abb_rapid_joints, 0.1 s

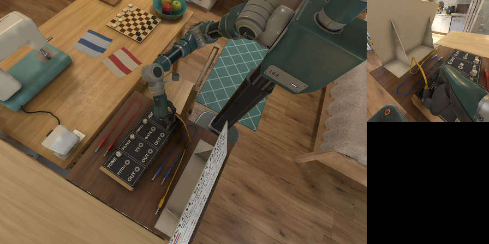R joints -26 35 22 112 86 -73 -19, 328 -252 72, -21 54 -81, 93 37 1, 3, tips 20 34 106, 18 57 108, 7 45 62, -10 42 56, -22 42 51. Torso joints 764. Base. Camera 616 -125 796, -38 -10 -92, -55 83 13
MoveAbsJ [-26.1,35.4,22.4,112.0,85.9,-72.8,-18.8], vmax, fine, tool0;
g_MoveTo 2.8;
Set_thumb [19.8,33.6,106.1];
Set_index [18.4,57.5,107.5];
Set_middle [6.6,45.3,62.3];
Set_ring [-10.0,42.2,56.1];
Set_little [-21.9,42.2,50.6];
Set_torso [764.4];
Set_base [0.0,0.0,0.0];

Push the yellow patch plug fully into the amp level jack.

MoveAbsJ [-26.3,35.1,22.1,111.8,85.6,-72.7,-19.1], vmax, fine, tool0;
g_MoveTo 1.2;
Set_thumb [20.3,33.1,106.1];
Set_middle [6.6,44.3,62.4];
Set_ring [-10.0,42.2,57.1];
Set_little [-21.9,41.1,51.6];
Set_base [-0.1,0.1,0.0];
